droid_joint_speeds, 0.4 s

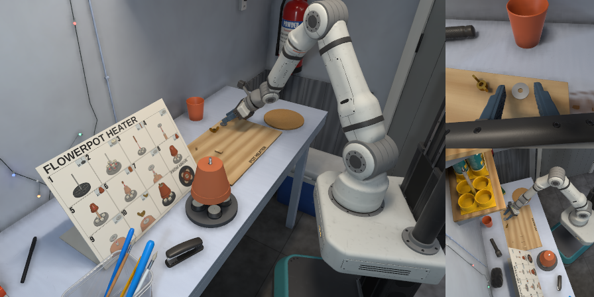R joints 51 33 118 113 31 35, 517 -393 846, 75 -16 -65, -21 -98 0, 43. Torso joints 410. Camera 366 763 1500, 12 -81 -57, -99 -15 0

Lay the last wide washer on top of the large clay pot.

[-0.04, 0.13, -0.07, 0.14, 0.03, -0.12, 0.61, 0.000]
